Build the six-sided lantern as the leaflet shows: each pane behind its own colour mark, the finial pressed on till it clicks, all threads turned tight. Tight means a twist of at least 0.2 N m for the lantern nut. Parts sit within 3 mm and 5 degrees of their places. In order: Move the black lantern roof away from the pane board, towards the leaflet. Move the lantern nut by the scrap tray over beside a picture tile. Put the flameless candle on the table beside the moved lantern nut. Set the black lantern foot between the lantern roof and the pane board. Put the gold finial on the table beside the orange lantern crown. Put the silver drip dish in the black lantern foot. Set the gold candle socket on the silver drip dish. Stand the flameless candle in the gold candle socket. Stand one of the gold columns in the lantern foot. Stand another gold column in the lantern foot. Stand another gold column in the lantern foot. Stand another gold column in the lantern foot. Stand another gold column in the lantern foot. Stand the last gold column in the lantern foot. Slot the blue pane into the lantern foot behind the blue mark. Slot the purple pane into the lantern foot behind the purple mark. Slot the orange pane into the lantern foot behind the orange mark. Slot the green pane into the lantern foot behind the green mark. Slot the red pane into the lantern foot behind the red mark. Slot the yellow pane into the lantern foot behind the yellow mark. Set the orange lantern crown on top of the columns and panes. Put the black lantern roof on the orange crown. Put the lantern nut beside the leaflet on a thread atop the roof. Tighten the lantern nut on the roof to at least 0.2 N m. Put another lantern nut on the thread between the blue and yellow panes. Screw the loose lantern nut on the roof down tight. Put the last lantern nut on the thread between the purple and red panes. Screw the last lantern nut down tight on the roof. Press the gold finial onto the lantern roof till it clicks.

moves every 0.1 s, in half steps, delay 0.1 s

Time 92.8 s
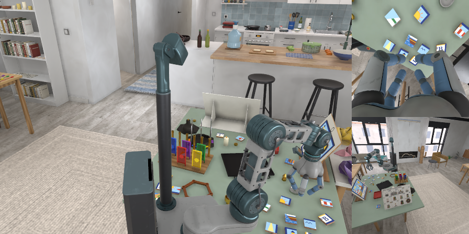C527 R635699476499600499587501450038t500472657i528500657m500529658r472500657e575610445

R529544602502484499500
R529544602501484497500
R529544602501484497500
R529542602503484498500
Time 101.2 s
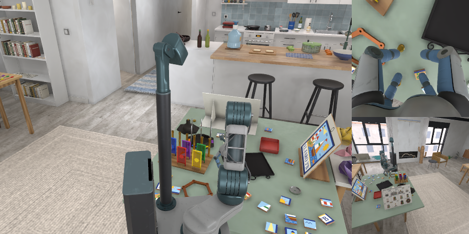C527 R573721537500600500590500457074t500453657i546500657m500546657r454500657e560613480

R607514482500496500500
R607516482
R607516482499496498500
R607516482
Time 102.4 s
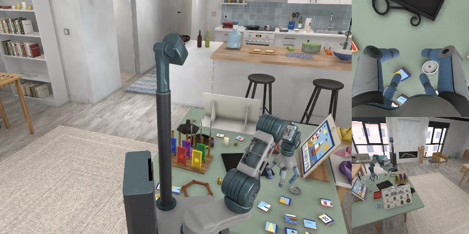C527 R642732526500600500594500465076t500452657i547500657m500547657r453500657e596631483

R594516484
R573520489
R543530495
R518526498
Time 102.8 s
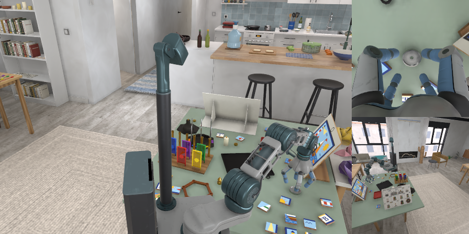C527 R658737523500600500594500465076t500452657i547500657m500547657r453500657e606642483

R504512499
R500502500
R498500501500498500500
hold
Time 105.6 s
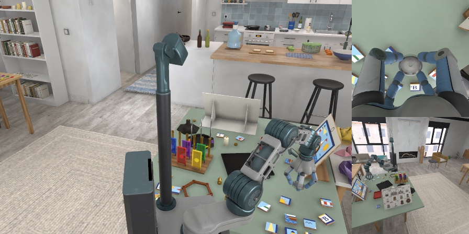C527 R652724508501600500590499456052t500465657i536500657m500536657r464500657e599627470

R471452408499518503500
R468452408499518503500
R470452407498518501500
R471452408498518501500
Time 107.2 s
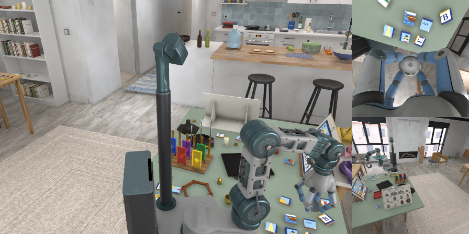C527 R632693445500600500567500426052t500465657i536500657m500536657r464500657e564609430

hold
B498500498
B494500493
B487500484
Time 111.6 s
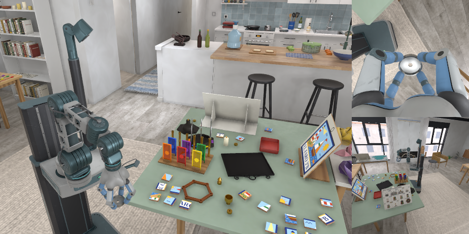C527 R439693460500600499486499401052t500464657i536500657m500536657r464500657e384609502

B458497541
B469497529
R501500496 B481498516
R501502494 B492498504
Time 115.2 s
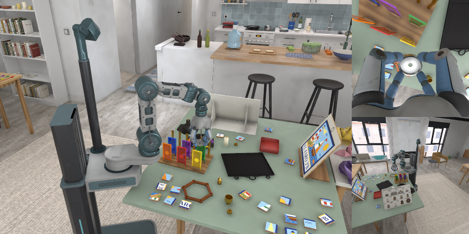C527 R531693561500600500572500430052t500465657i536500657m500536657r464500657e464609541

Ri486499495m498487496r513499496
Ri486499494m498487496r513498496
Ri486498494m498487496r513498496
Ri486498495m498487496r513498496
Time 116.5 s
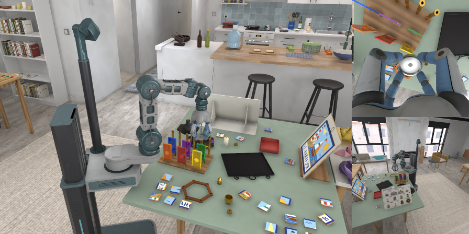C527 R533689575500600500575500434052t500465657i535500656m500536657r464500657e469609548

R514510610502484499500i486498495m498487496r514498495
R516510609502482499500i486498495m498487496r514498495
R515510607502482499500i486498495m498487496r514498495
R516510609500482500500i486498495m498487496r514498495
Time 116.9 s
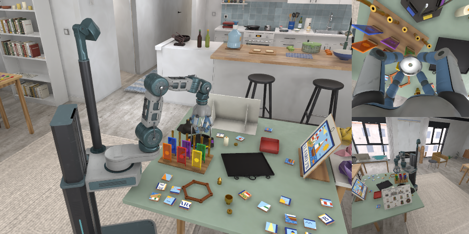C527 R536691598500600500583500444052t500465657i535500656m500536657r464500657e478611562

R516510609502482499500i486498495m498487496r514498495
R514510610502482499500i486498495m498487496r514498495
R515510607502482499500i486498495m498487496r514498495
R515510607501484497500i487498495m498487496r514498495
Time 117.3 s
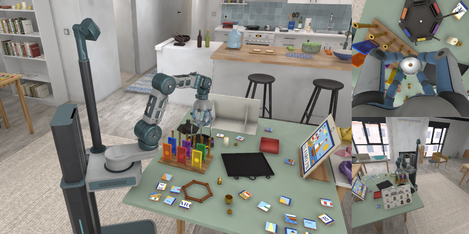C527 R539694622499600500590500456052t500465657i535500656m500536657r464500657e486618578

R514510603501486497500i487498495m498488496r514498495
R511510589502490499500i486498495m498488496r514498495
R508514560i486498495m498488496r514498495
R506516534i486498495m498488496r514498495
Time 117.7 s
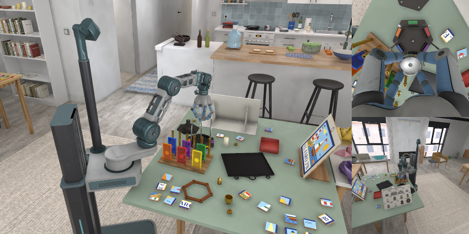C527 R542696642500600500593500464052t500465657i536500656m500536657r464500657e491627593

R504510511i486498495m498488496r514498495
Ri487498495m498488496r514498495
Ri487498495m498488496r514498495
Ri487498495m498488496r514498495
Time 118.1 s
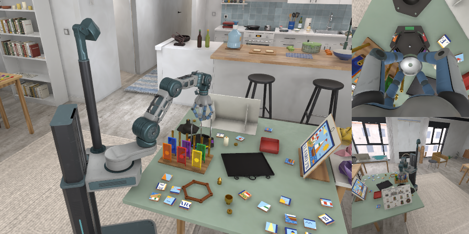C527 R542698645500600500593500464052t500465657i536500656m500536657r464500657e491628594

R498506501i487498496m498488497r514498495
R496530500500498500500i487498496m498488497r514498495
R494554501i487498496m498488496r514498495
R496574500i486498496m498487496r514498495
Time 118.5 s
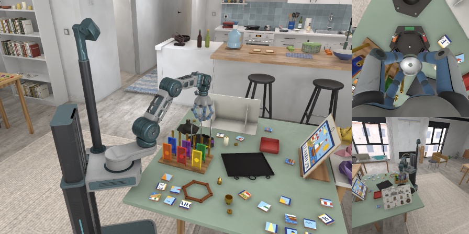C527 R542702645500600500594500465052t500465657i536500656m500536657r464500657e492628594

R498586501i486498496m498487496r514498495
R500590500i486498496m498488496r514498495
R500590500t500509497i486498495m498488496r514498495
R499588498i486498495m498487496r514498495
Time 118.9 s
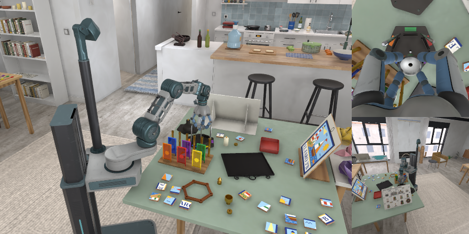C527 R541721645500600500594500465052t500465657i536500657m500536657r464500657e494633597

R499582498i486498495m498487496r514498495
R500564500i487498495m498487496r514498495
R500544500i487498495m498487496r514498495
R500526500i487498495m498487496r514498495
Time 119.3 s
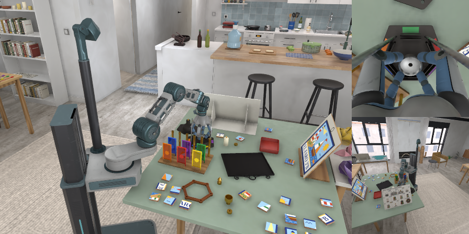C527 R541737645500600500594500465052t500465657i536500656m500536657r464500657e497638600

R500518500i487498495m498487496r514498495
R499516498i487498495m498487496r514498495
R499516498i487498496m498487496r514498495
Ri487498496m498487496r514498495
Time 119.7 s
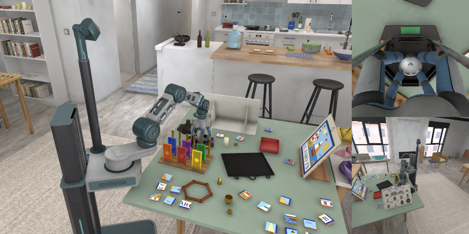C527 R541741645500600500594500465052t500465657i536500656m500536657r464500657e498640601

Ri487498496m498487496r514498495
R500500500i487498495m498487496r514498495
Ri487498495m498487496r514498495
Rt500505498i491499497m499492497r509499497
Rt500501500i498500500m500498500r502500500
Rt500499500i502500500m500502500r498500500
Rt500497500i503500500m500504500r496500500
Rt500496500i504500500m500504500r496500500
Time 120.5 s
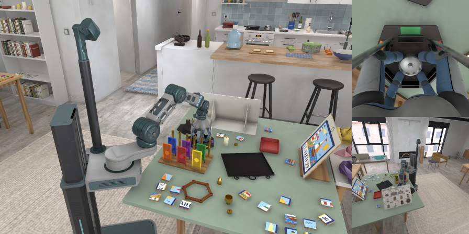C527 R541742645500600500594500465057t500463657i538500657m500538657r462500657e498640601

hold
Ri501500500
hold
R500494500i499500500r499500500
R500470500
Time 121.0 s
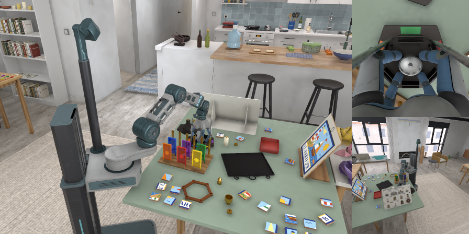C527 R541742645500600500594500465062t500460657i540500657m500541657r460500657e498639601

R500442500t500499500i501500500m500501500r498500500
R500416500
R500400500t500498500m500501500
R500394500i502500500m500501500
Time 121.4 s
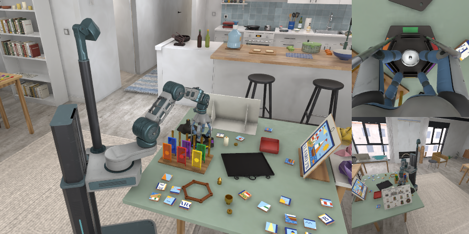C527 R541725645500600501594500465064t500458657i541500657m500541657r458500657e494633597

R500392500i501500501
R500392500i501500501
R501394497t500504500i497500500m500496500r504500500
R502404487i496500500
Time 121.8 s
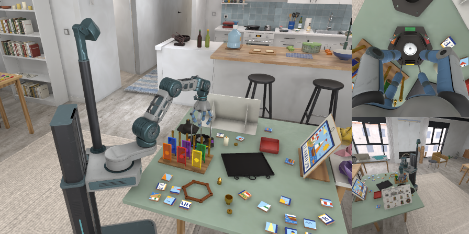C527 R541702645500600501594500465064t500458657i542500657m500541657r459500657e491627594

R504420472i496500500r504500500e497486476
R507452449498502501500i496500500m500497500r503500500e500482461
R513484427i499500500m500500501r500500501
R515512412500504500500t500502500i496500499m500496499r503500499
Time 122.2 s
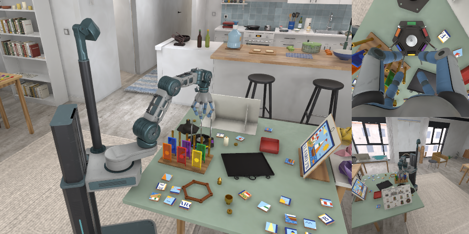C527 R543691635500600500593500464057t500461657i537500657m500537657r463500657e490623586

R516530405500506500500t500500501i500500501m500500501r500500501
R517536399500506500500t500501500i496500499m500496499r504500499
R516536398498506501500i501500500m500501500r499500500
R516532398498506501500r499500500
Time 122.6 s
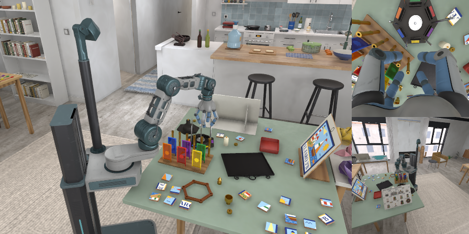C527 R546698614500600500592500460054t500463657i535500657m500535657r464500657e489618572

R518526397500506500500
R517522395500506500500
R517520395500506500500
R518520397500506500500
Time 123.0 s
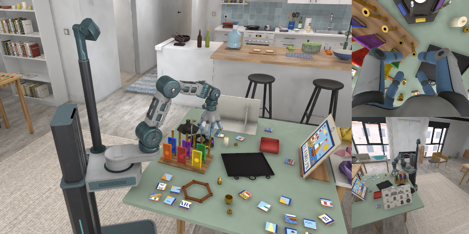C527 R550703592500600500590500456055t500463657i537500657m500537657r463500657e489615560

R517518395500508500500
R516520393498508501500
R517522395498506501500
R518526397500506500500
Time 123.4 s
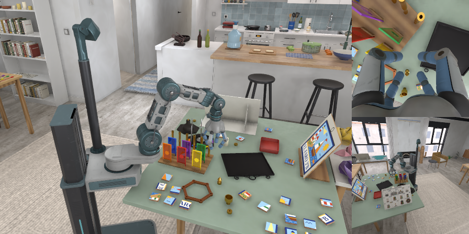C527 R554708569500600500588500452055t500463657i537500657m500537657r463500657e490615550

R518528397500506500500
R516528398500506500500
R517530399500506500500
R516532398499506498500
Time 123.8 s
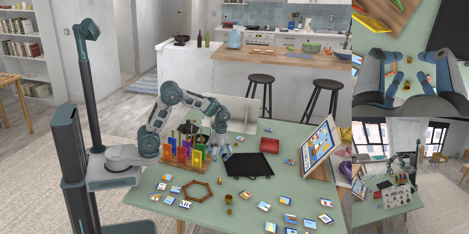C527 R557714547500600501585500448055t500463657i537500657m500537657r463500657e494616540

R516532398499506498500
R516532398500506500500
R516532398500508500500
R517532399
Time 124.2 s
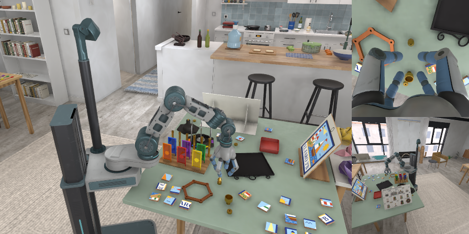C527 R561721525500600501583501444055t500463657i537500657m500537657r463500657e499619529

R516530402497504499500
R515530407
R513532420499502498500
R509534448
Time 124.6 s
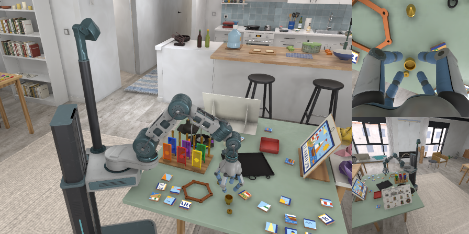C527 R564728505500600500582500442055t500463657i537500657m500537657r463500657e504625519

R505532476
R501518495
hold
hold
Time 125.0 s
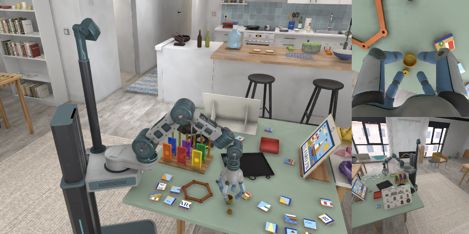C527 R565732502500600500582500442055t500463657i537500657m500537657r463500657e506627517

hold
R498518504
R495534503
R497540502
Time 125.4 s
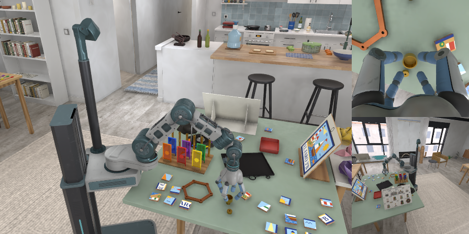C527 R564735502500600500582500442055t500463657i537500657m500537657r463500657e507627517

R498534501
R500518500
R500506500
R500500500500500500500
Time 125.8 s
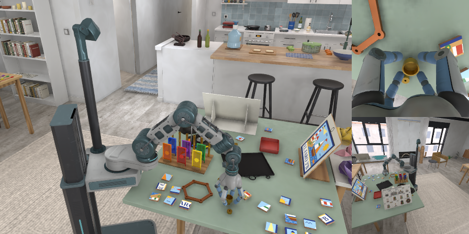C527 R564741503500600500581500442055t500463657i537500657m500537657r463500657e509630516

Rt500511500i489500500m500489500r511500500
hold
Rt500511500i489500500m500489500r512500500
Rt500502500i498500500m500498500r502500500
Rt500502498i495500497m500494497r505500497
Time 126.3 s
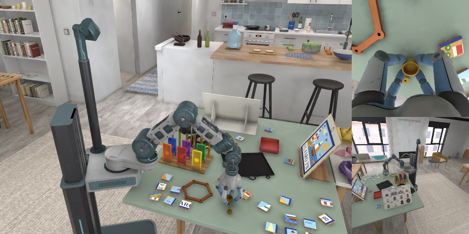C527 R564741503500600500581500442036t500473658i528500658m500528658r472500658e509630516

Rt500506496i488500494m500487494r512500494
Rt500510495i483500492m500482492r517500492
Rm500484493
R500498500i485500493
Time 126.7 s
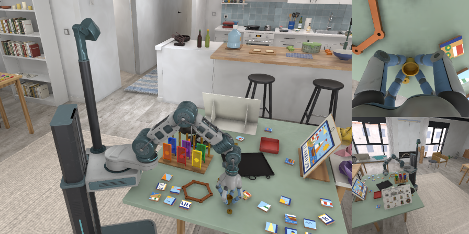C527 R564741503500600500581500442034t500474656i527500656m500527657r474500657e509630516

Rr515500493
R500486504
R499470514
R495460538
R488460565
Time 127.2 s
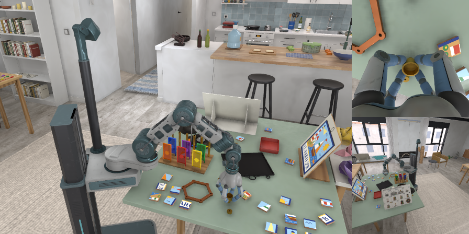C527 R564737505500600500581500442034t500474656i527500656m500527657r474500656e507627519

R485460588501498502500
R484460595501496502500e472472547
R484458598500494500500e472474547
R484458598500494500500
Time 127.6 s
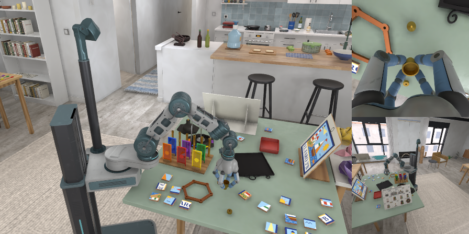C527 R561728523500600500583500444034t500474656i527500656m500527657r474500656e501621529

R485460600501494502500
R484460598501494502500
R484460598500494500500
R484458598500494500500
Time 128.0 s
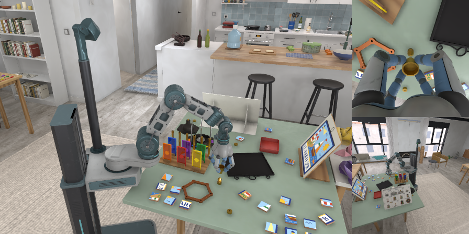C527 R557719544500600500585500447034t500474656i527500656m500527657r474500656e495616540

R485460600501492502500
R486460599501492502500
R485462597500494500500
R485464600500494500500
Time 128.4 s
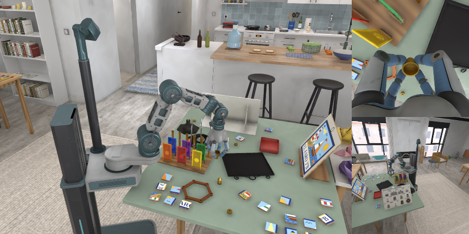C527 R554711566500600500588500452034t500474656i527500656m500527657r474500656e490615550

R483468601500494500500
R484470602500494500500
R484472602500494500500t500508497m500484492
R484472602501494502500
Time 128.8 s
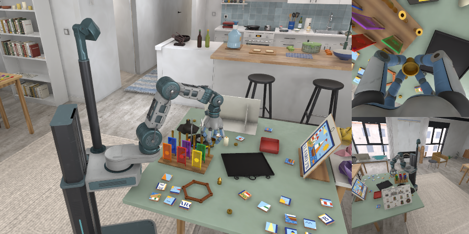C527 R551704587500600500590499456034t500474656i527500656m500527657r474500656e488615560

R484472602501494502500
R486470601500494500500
R484472602500494500500
R484476602502492499500
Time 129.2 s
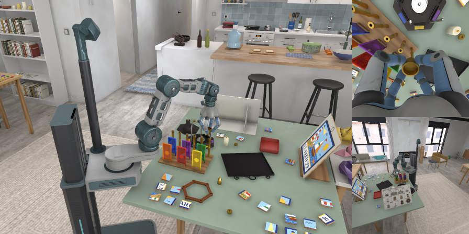C527 R547698609500600500592500460034t500474656i527500656m500527656r474500656e489617572

R484480602502492499500
R482482603
R483486601500496500500
R485488593
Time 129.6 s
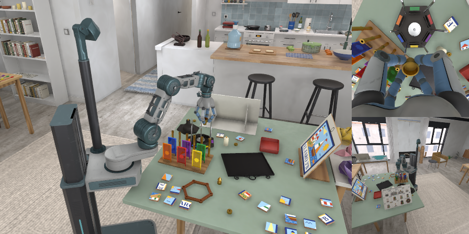C527 R543693632500600500593500464034t500474656i527500656m500527656r474500656e490622586

R491498571
R495510542
R498514520
hold
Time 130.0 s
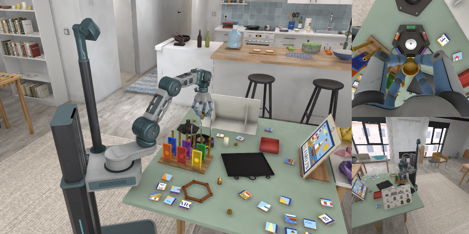C527 R541694645500600499593500464034t500474656i527500656m500527656r474500656e491627594

hold
hold
R500500500
R500512500
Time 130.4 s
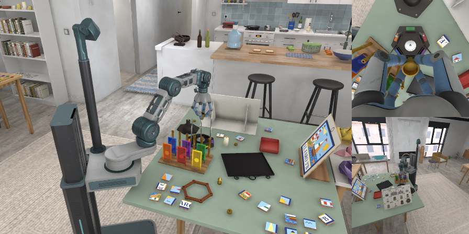C527 R541695645500600500594500465034t500474656i527500656m500527656r474500656e490627594

R498534501
R500556500
R500574500
R499582498
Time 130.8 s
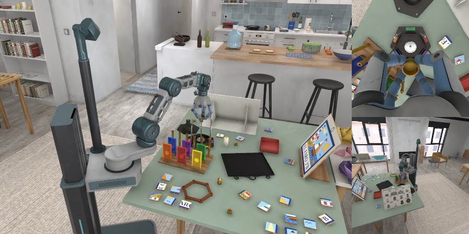C527 R541703646500600500594500465034t500474656i527500656m500527656r474500656e492628595

R499582498
R500582500
R500582500
R500576500e517526506
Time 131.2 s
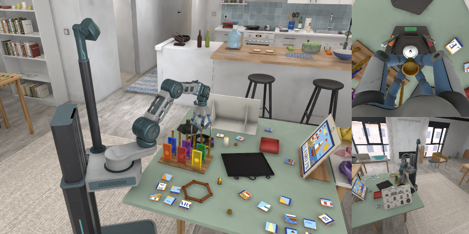C527 R541722645500600500594500465034t500474656i527500656m500527656r474500656e494633598

R499560498
R501542497
R500526500
R500518500
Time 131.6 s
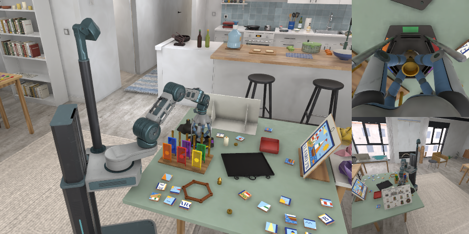C527 R541734645500600500594500465034t500474656i527500656m500527656r474500656e497637599

R500516500
R500512500
hold
hold
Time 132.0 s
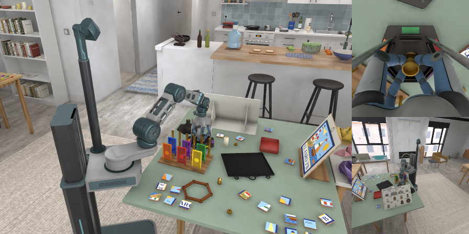C527 R541737645500600500594500465034t500474656i526500656m500527656r474500656e497638599

Rt500506498i489499495m501488495r512499495
R500500500t500502500i496500499m500496499r504500499
Rt500499500i501500500m500501500r499500500
Rt500497500i503500500m500503500r497500500
Rt500496500i504500500m500504500r496500500
Rt500497500
Rt500498500r497500500
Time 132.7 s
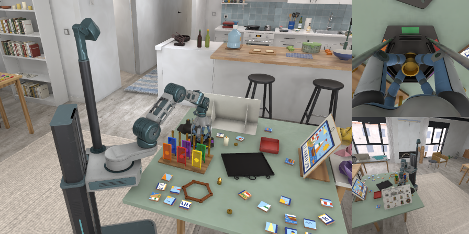C527 R541737645500600500594500465041t500470656i530500656m500530657r470500657e497638599

Rt500498500i502500500m500502500r497500500
R500496500t500497501i503500501m500502501
R500474500m500502501r498500501
R500446500
